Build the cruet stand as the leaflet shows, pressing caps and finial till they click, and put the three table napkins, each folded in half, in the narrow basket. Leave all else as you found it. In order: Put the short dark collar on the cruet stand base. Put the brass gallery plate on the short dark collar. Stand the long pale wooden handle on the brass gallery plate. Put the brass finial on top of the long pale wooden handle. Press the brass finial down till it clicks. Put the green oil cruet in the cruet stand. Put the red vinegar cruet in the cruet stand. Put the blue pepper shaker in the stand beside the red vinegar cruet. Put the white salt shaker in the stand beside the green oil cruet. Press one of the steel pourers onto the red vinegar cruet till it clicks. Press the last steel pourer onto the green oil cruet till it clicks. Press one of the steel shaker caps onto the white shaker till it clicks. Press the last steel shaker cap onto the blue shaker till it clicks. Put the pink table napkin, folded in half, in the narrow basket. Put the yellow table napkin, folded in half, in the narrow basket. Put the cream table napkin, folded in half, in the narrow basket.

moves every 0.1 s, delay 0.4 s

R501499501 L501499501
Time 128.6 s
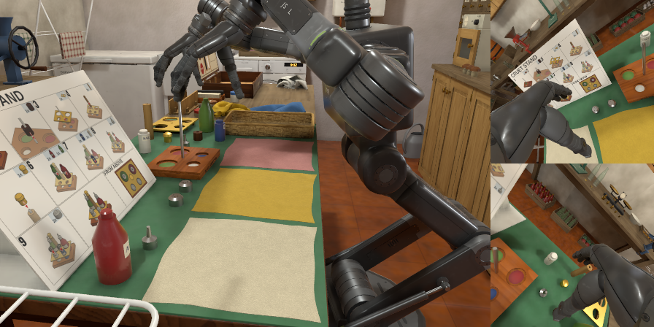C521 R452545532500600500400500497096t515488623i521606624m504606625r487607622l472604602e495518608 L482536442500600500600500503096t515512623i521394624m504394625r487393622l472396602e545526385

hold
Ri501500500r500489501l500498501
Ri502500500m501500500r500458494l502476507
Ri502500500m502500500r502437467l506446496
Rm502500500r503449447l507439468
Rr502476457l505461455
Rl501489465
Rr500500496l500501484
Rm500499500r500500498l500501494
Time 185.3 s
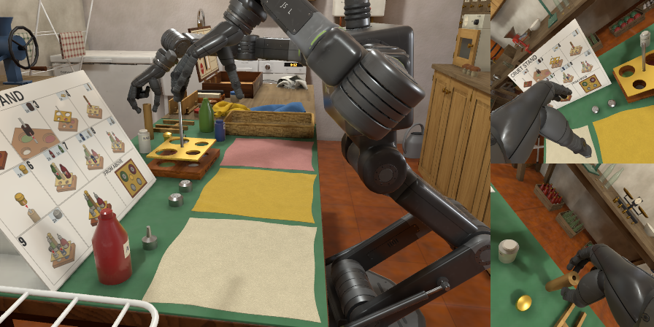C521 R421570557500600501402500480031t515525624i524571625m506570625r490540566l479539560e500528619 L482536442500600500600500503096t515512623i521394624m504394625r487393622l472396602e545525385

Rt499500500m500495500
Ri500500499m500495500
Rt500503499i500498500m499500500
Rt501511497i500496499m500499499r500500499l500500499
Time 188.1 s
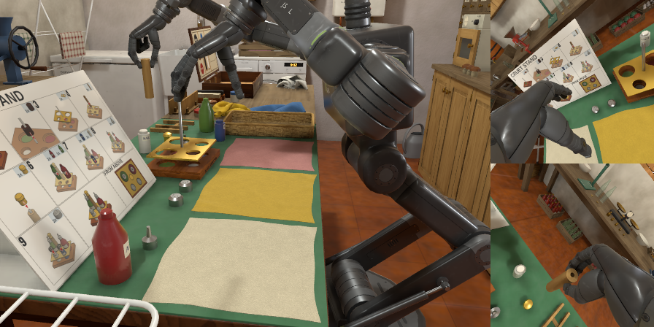C521 R427532547500600500403500476015t515532624i524564626m506560624r490543556l478542551e498510611 L482536442500600500600500503096t515512623i521394624m504394625r487393622l472396602e545525385

R517483475499497500500
R518490473e499488486
R520495471500498501500
R521497471499497501500
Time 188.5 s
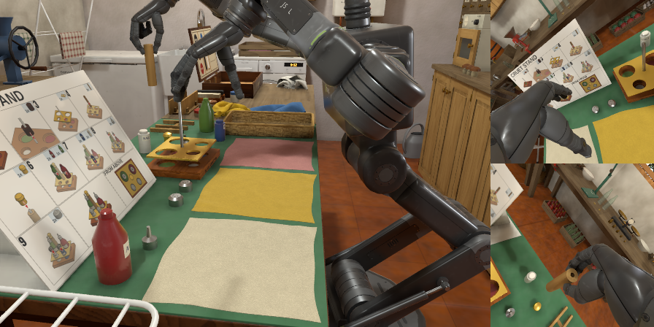C521 R432522537500600500404500472015t515532624i524564626m506560624r490543556l478542551e497505605 L482536442500600500600500503096t515512623i521394624m504394625r487393622l472396602e545525385

R521498471499497501500
R521499471499498501500
R522499471499498501500
R522499470499497501500
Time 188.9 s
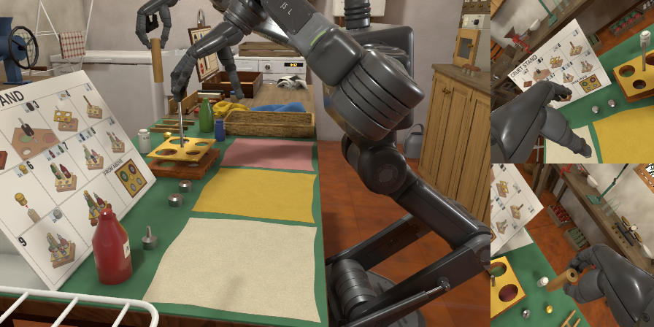C521 R440518524499600499405499469015t515532624i524564626m506560624r490543556l478542551e496500599 L482536442500600500600500503096t515512623i521394624m504394625r487393622l472396602e545526385

R520500471
R518503474500498500500e499494483
R516505477
R512505483
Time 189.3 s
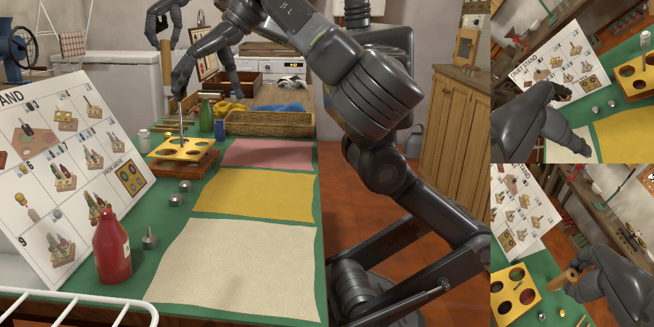C521 R449518511498600498406497466015t515532624i524564626m506560624r490543556l478542551e495499593 L482536442500600500600500503096t515512623i521394624m504394625r487393622l472396602e545526385

R507504491499500500500t503515495i498487496m500497499
R503502497
hold
hold
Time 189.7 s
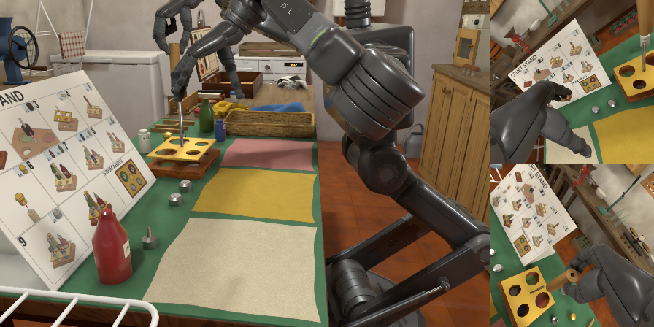C521 R456520499497600498407497463015t515532624i524564626m506560624r490543556l478542551e494496585 L482536442500600500600500503096t515512623i521394624m504394625r487393622l472396602e545525385

hold
hold
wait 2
R501498502
hold
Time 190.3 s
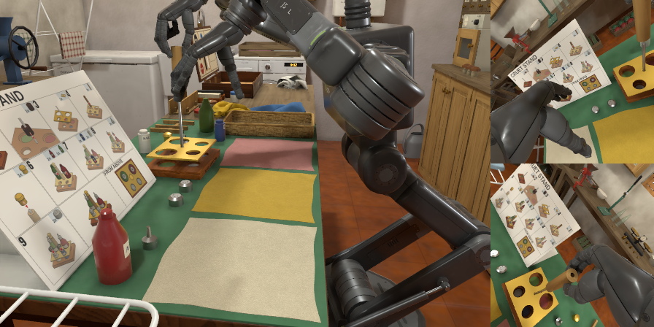C521 R457521498497600497407497463015t515532624i524564626m506560624r490543556l478542551e494497584 L482536442500600500600500503096t515512623i521394624m504394625r487393622l472396602e545525385

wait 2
R501500501
R501501502
R501502502499500500500
R501503502498500499500
R501503502
R500502502499500499500
R500502502499500500500
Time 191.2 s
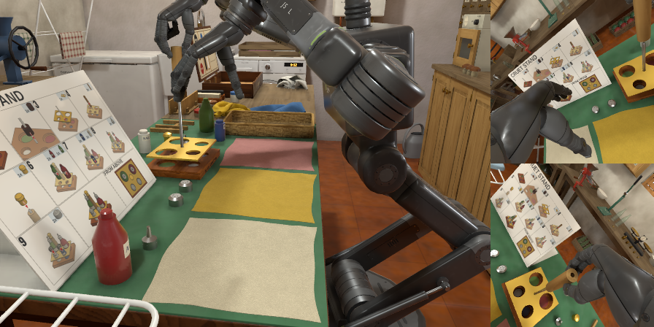C521 R457521498497600497407497463015t515532624i524564626m506560624r490543556l478542551e494497584 L482536442500600500600500503096t515512623i521394624m504394625r487393622l472396602e545525385

R501504502499500500500
R502505501
R501505501
R501504501i498486495m500498499
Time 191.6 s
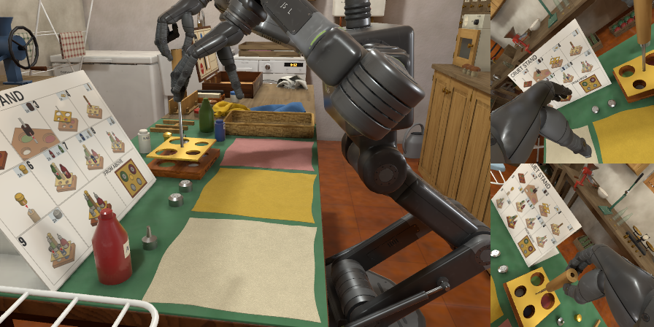C521 R457523498499600495407497463015t515532624i524564626m506560624r490543556l478542551e493499585 L482536442500600500600500503096t515512623i521394624m504394625r487393622l472396602e545525385

R501504501
R501504502
R501504502
R501505501
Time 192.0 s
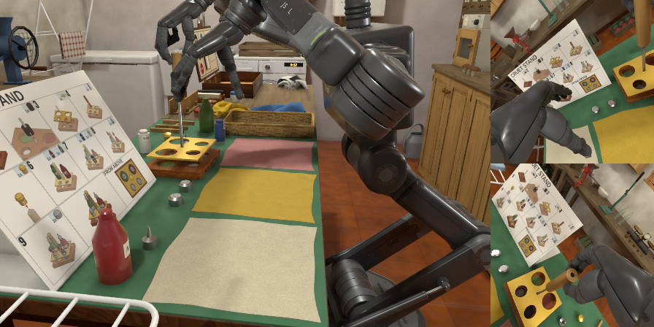C521 R457525498499600494407497463015t515532624i524564626m506560624r490543556l478542551e493500586 L482536442500600500600500503096t515512623i521394624m504394625r487393622l472396602e545525385

R501505501
R501505501
R501504502
R502504502
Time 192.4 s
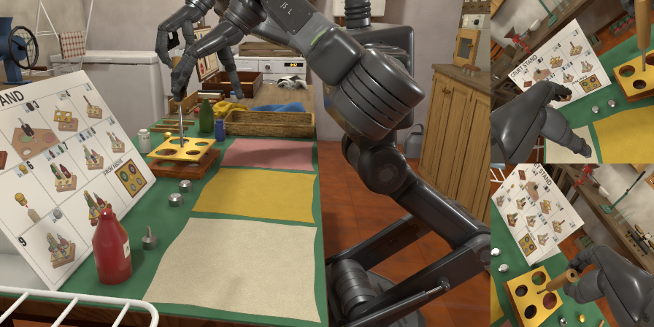C521 R457528498499600494407497463015t515532624i524564625m506560624r490543556l478542551e493501586 L482536442500600500600500503096t515512623i521394624m504394625r487393622l472396602e545525385

R502504501
R501504501
R501504501
R501505501
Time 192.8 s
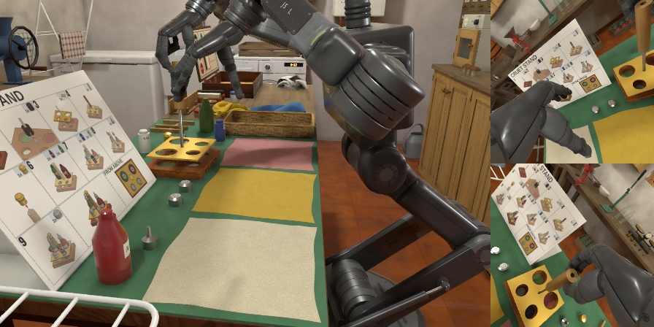C521 R457530499499600495407497463015t515532624i524564625m506560624r490543556l478542551e492503587 L482536442500600500600500503096t515512623i521394624m504394625r487393622l472396602e545525385

R501505501
R501505501
R501504501
R501504501
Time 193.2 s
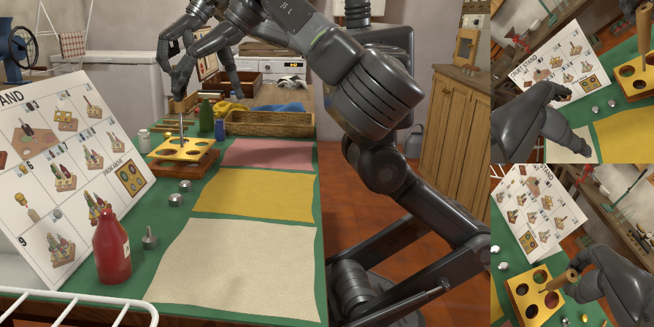C521 R457533499499600494407497463015t515532624i524564625m506560624r490543556l478542551e492504587 L482536442500600500600500503096t515512623i521394624m504394625r487393622l472396602e545525385

R501504501
R501505501
R501505501t504515495m501499500
R501505501
